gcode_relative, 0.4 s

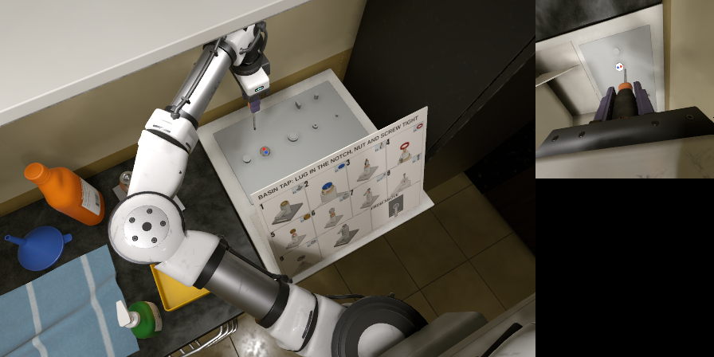R 761 -73 235, -1 -2 -100, 100 -2 -1, 31. Base. Camera 339 104 871, 34 -17 -92, -48 -88 -1

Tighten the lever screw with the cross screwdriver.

G91 G1 X-0.1 Y104.6 Z26.5 A0.2 B0.3 C4.3 S22.0
